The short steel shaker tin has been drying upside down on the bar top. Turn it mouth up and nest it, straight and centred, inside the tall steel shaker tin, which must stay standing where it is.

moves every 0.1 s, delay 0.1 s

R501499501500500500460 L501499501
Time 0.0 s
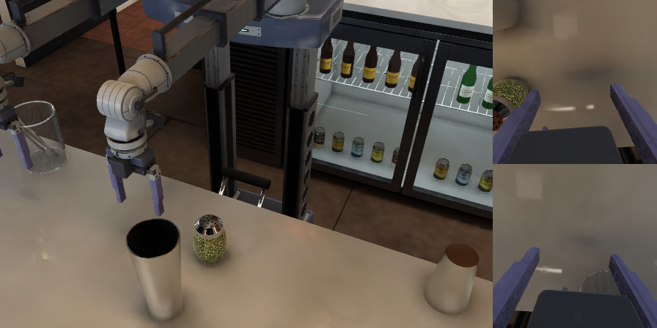C539 R369676469500600500410500543080e380613492 L446676433500600500410500543080e457613456

R504499498499499500460 L507499497499499500500
R509499495497499500460 L517499492498497501500
R515498490496498500500 L530498485496495502500
R520498487494497500460 L541498480495493502500
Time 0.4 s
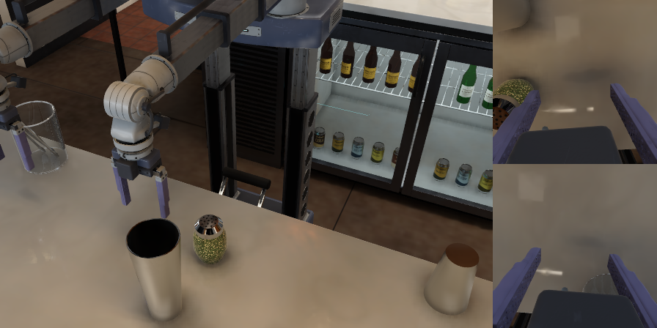C539 R372676467500600497409501541068e383613492 L452676430499600497408500539080e463613454

R523498484493497500460 L547498478494492502500
R525497484493497500465 L550497478493492502500
R525497485494497500500 L550497480493492502500
R524497486493497500500 L550497482493492502500
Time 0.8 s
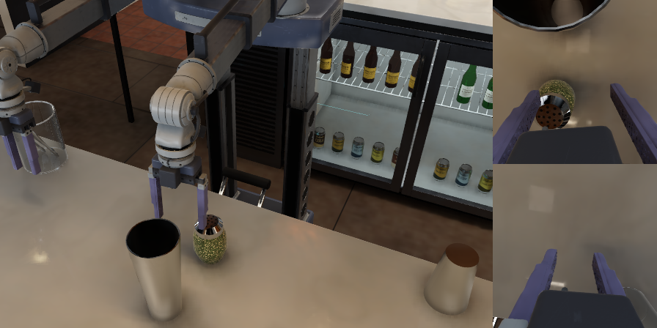C539 R382676460500599488407505537032e391613491 L472676420497599488404500529080e482613452

R524496486493497499500 L551496483493492502500
R524496486493497499500 L551496485493492501500
R525496486493497499500 L551496487494491501500
R525496487493497500500 L552496488494491501500
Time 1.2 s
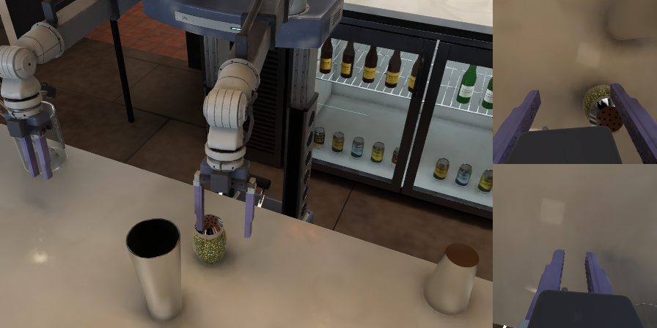C539 R393675453502597477406510532024e399613491 L496675413496597478401500515080e500613451

R525495488493497499500 L553495490493492500500
R526494488493497499500 L553494492493492500500
R525494489494497499500 L552494494493492500500
R526494489494497499500 L553494494493492500500
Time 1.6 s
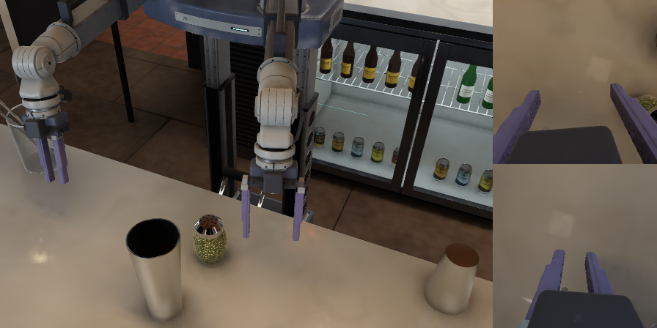C539 R404673447504595468404513526024e407613492 L519673409499595468400500503080e518613453

R526494489493498499500 L554493496493492500500
R526493489493498499500 L554493498493492500500
R526493490493497499500 L553493500494492499500
R526493491494497498500 L553493501494492499500
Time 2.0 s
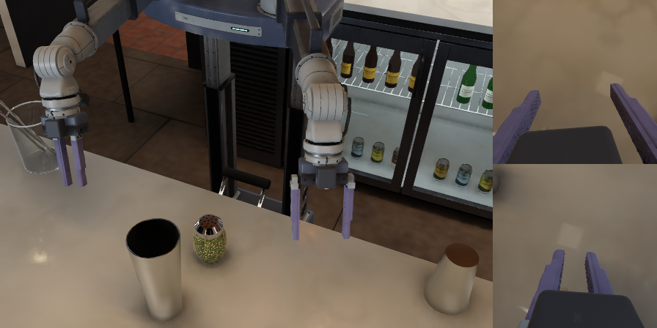C539 R415671443507591460404517521024e415613492 L541671407503591460400500492080e535613457

R526492491493498498500 L553492503493492499500
R526492492493498498500 L554492505493492499500
R527492493493497498500 L554492507494492498500
R527492493494497498500 L553491508494492498500
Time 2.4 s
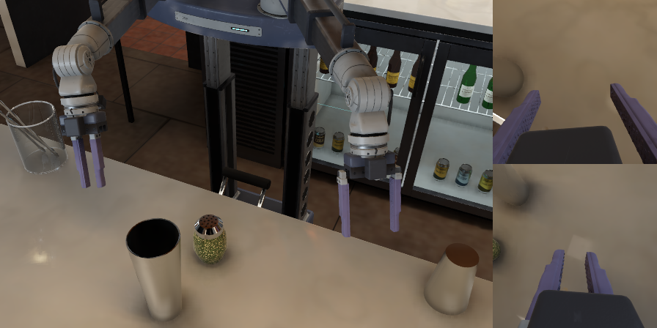C539 R427668439511587452404521516024e423613494 L564668409509587452402500481080e552613463

R525491493494498498500 L551491510494492498500
R525491494494498498500 L551491512494492498500
R523491495494498498500 L546491512494493498500
R520493496495499499500 L538492511495494498500
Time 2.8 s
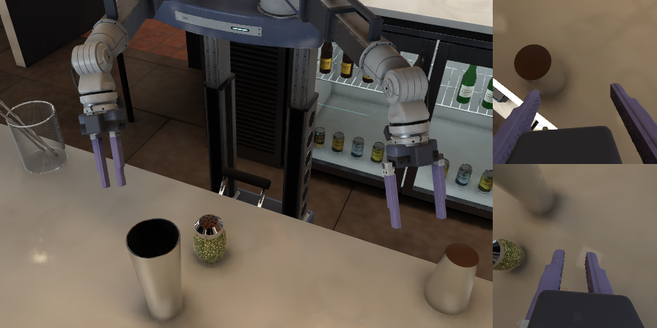C539 R437665436514582445404524512024e430613495 L585665413516583446404500471080e565613470

R515494497496499499500 L528494509496495498500
R510495498497499499500 L520495507497496499500
R505497500498499499500 L512497504
hold
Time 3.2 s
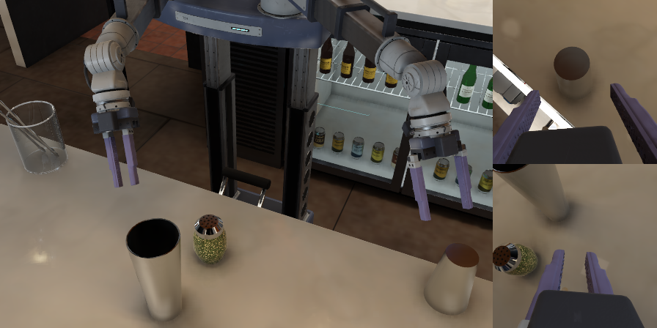C539 R441664435515580442404526510024e434613496 L592664415520581444406500466080e571613474

L500498501
hold
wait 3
R498499502 L498498502
hold
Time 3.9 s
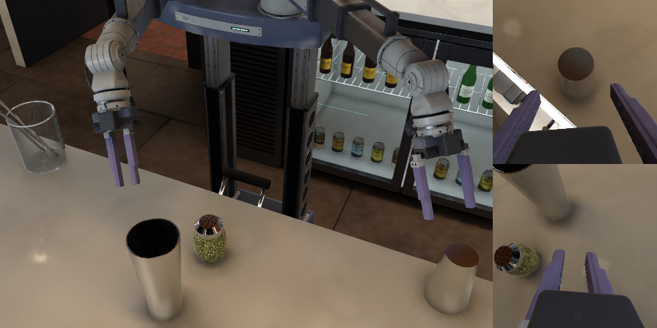C539 R441664435516580442404526510024e434613496 L593664415520581444406500466080e571613474

hold
hold
L499499501
R499503501e500504500 L499503501e499504500
R499511501e500512500 L499510501e499512500
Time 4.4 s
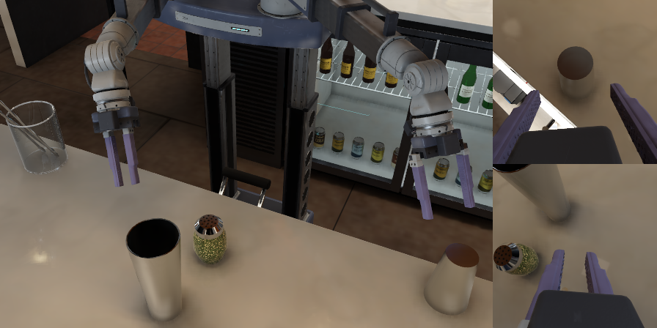C539 R441664435516580442404526510024e434614497 L592665416520581444406500466080e571614474

R499519501e500519499 L499519501e499519499
R499526501e501523498 L499525501e500523498
R500528500e501523496 L499527500e501523496
R500527500e501523497 L499526500e500523497
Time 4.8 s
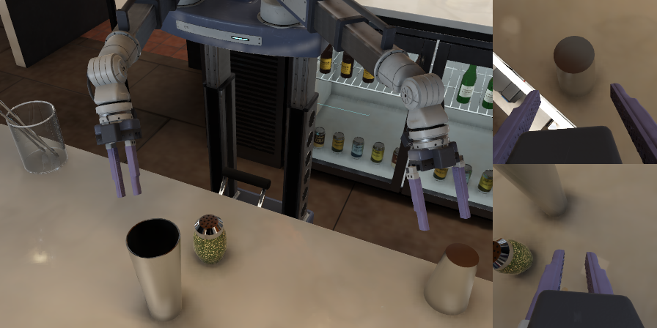C539 R441674435515581443404525510024e434623496 L592674416519581445406500466080e571623474

R499526501e500523499 L499525501e500523499
R499526502e500523500 L499525502e500523500
R499523502e500523502 L500522501498500499500e499523501
R500516501e500520504 L500516501e498520503
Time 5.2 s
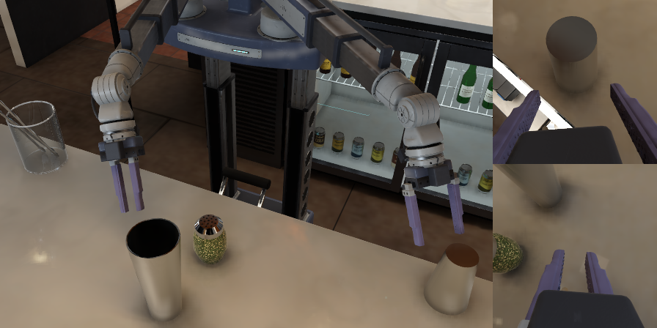C539 R441684435515581443404525510024e434633496 L592684416520581445406500466080e571633474

R499507501
hold
L499497501
hold
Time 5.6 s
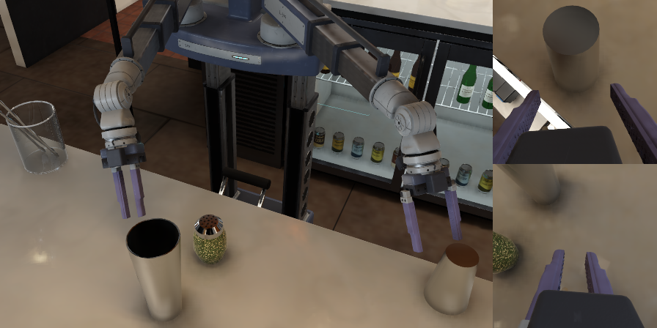C539 R441686435516580442404526510024e434635497 L592686416520581444406500466080e571635474

hold
L501499493
L504498485
L507498477
L509498473
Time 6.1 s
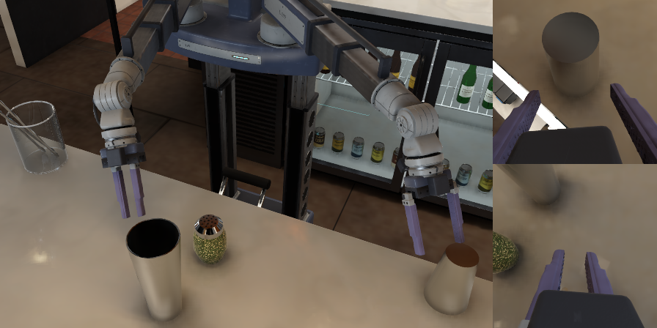C539 R441686435516580442404526510024e434635497 L594686410520580444406500466080e573635469

L508498475
L506498479499500500460
L504498486499500500460
L502498491500500500460
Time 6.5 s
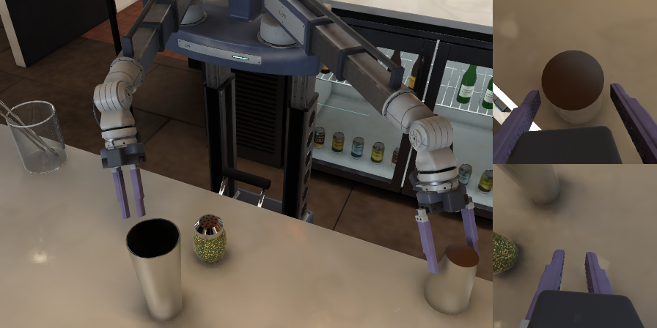C539 R441686435516580442404526510024e434635497 L597686401520580444406500466080e576635460

hold
L500498500500500499460
L500498501499500499460
L499498501499500500490
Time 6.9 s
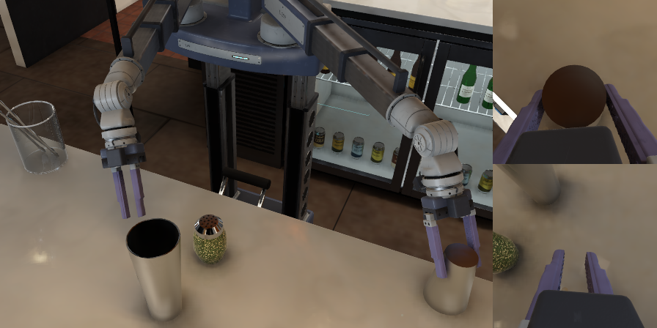C539 R441686435516580442404526510024e434636497 L597686400520580444406500466065e576636458

L499498501500500500490
L499498501500500500490
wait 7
L500498502
hold
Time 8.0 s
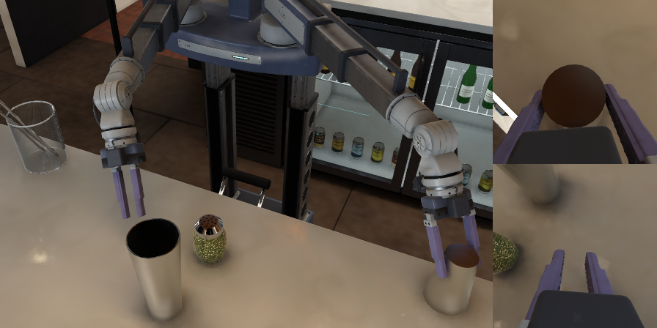C539 R441686435516580442404526510024e434636497 L597686399520580444406500466064e576635459

hold
hold
R499497501 L499496501
R499491501e500493500 L499491501e500493500
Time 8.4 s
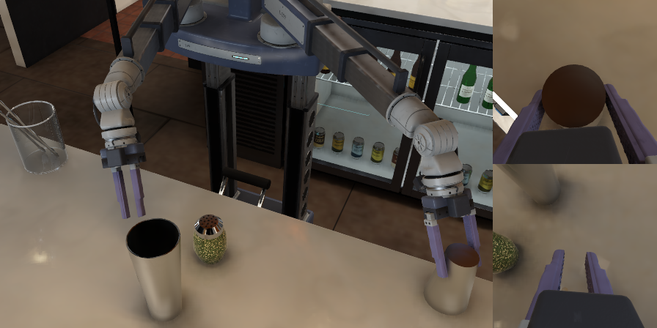C539 R441686435516580442404526510024e434635497 L598686400520580444406500466064e576635459

R499483501e500484500 L499482501e500484500
R499475501e500479502 L499474501e499479502
R499470501e500477504 L499468501e499477504
R499469501e500477504 L499468501e498477504
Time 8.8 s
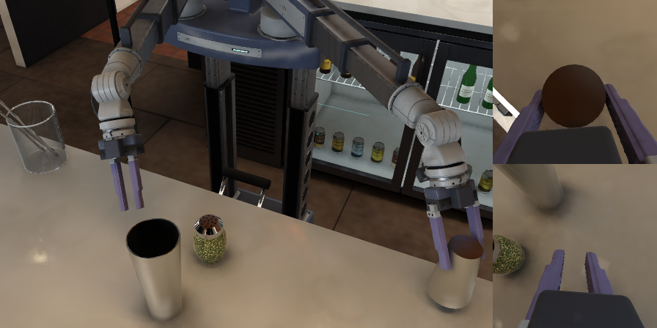C539 R441677435516579441404526509024e433627497 L598677399520580443406500466064e576627459

R499471502e500477503 L499470502e499477503
R499472502e500477502 L499471501e499477502
R499472501e500477501 L499471501e500477501
R499476501e501477498 L499475501e500477499
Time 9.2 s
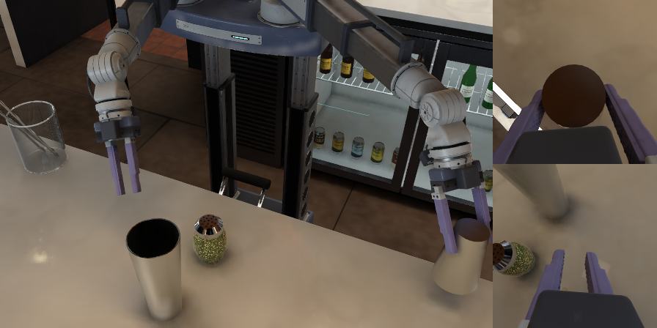C539 R441666435516579441404526509024e433617497 L598666400521579442406500466064e576617459

R499482501e501481497 L499481501e501481497
L499490501
hold
hold
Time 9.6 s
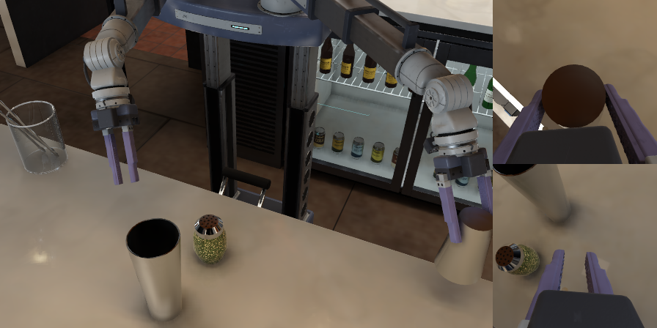C539 R441663435516580442404526510024e434612496 L598663399520580444406500466064e576612458

hold
hold
R508497498499500496500 L491498504499500504500
R517494495498500493500 L482498507497500509500
R526491491498499489500 L472498510496500513500
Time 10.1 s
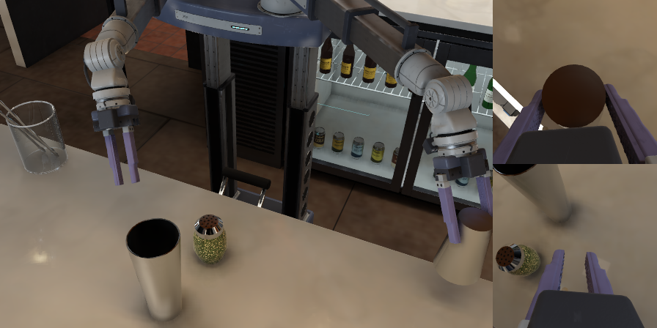C539 R443662434518579442405529510024e435612496 L595663400517580443406496466064e576612460

R532488490497498486500 L466496511496500516500
R535486489497499484500 L463494511496500518500
R535484489497499484500 L463492511495500519500
R533483489497499484500 L464489510495501518500
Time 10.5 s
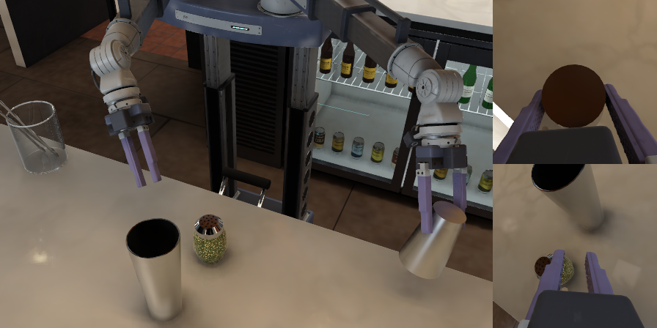C539 R459657429536571439414550507024e438612492 L580662405496578438411469467064e574612468

R532481490497499484500 L465487510495501518500
R532480490498499484500 L465485509495501518500
R531479491498499484500 L466483508495501518500
R530478491498499484500 L467480508495501519500
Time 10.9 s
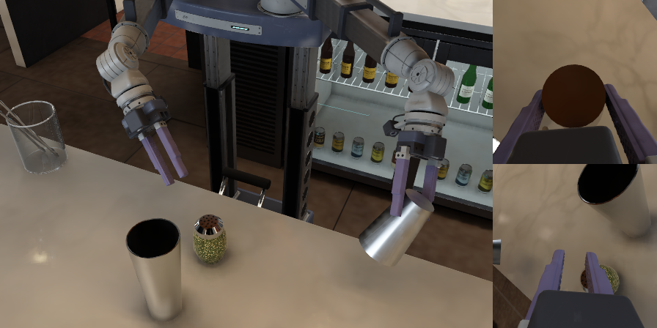C539 R473650424552559438427568504024e441612488 L565656408476570433422445471064e572612474

R528477492498499484500 L468478508495501519500
R527476492498499484500 L470476507494502518500
R527474492498499484500 L471474506494502518500
R526474492498499484500 L473472507494502518500
